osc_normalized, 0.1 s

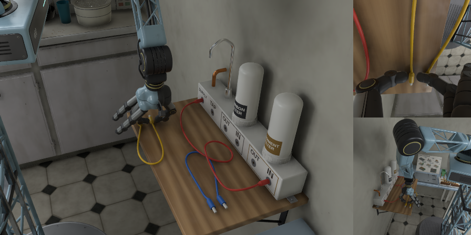R 447 159 898, -5 21 -98, -100 -8 3, 19, tips 0 -22 157, 30 123 158, 0 20 160, -30 125 157. Camera 329 -821 1649, 16 78 -60, 98 -20 0

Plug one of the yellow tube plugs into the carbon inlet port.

[0.003, -0.006, -0.032, 0.000, 0.000, 0.000, 0.75, 0.000, 0.000, 0.000, 0.000, 0.000, 0.000, 0.000, 0.000, 0.000, 0.000, 0.000, 0.000]
